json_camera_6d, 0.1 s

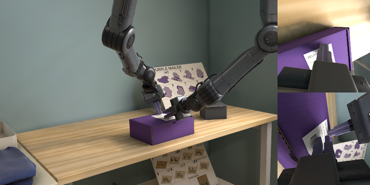R 129 96 1424, -51 30 81, -28 -94 18, 8. L 95 88 1491, 31 83 47, 92 -39 7, 0. Base. Camera 450, -4 -98 -17
{"right": {"position": [0.129, 0.096, 1.424], "rotation": [-0.817, 0.134, -0.561, -0.277, -0.944, 0.179], "gripper": 0.008}, "left": {"position": [0.095, 0.088, 1.491], "rotation": [-0.244, -0.408, 0.880, 0.918, -0.390, 0.074], "gripper": 0.000}, "base": [0.000, 0.000, 0.000]}

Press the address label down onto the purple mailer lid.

{"right": {"position": [0.132, 0.106, 1.425], "rotation": [-0.818, 0.134, -0.560, -0.281, -0.942, 0.185], "gripper": 0.009}, "left": {"position": [0.096, 0.093, 1.490], "rotation": [-0.245, -0.408, 0.880, 0.918, -0.390, 0.075], "gripper": 0.000}, "base": [0.000, 0.000, 0.000]}
